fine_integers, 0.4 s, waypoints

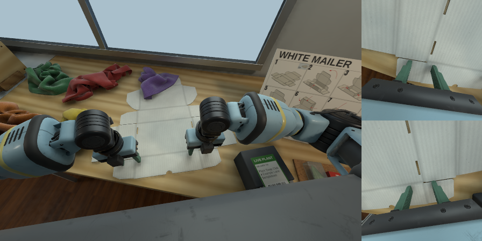R 392 -104 797, 0 9 -100, 1 -100 -9, 50. L 390 141 798, -1 -11 -99, 1 -99 11, 49. Base. Camera 191 -11 1282, 58 -8 -81, -14 -99 0
39168,-10422,79736,-30553,-165,31,4997,38997,14054,79794,30312,148,-96,4904,0,0,0

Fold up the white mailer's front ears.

39103,-12514,80859,-30354,-236,11,4957,38862,16608,81065,30301,142,9,4965,-2,-1,0
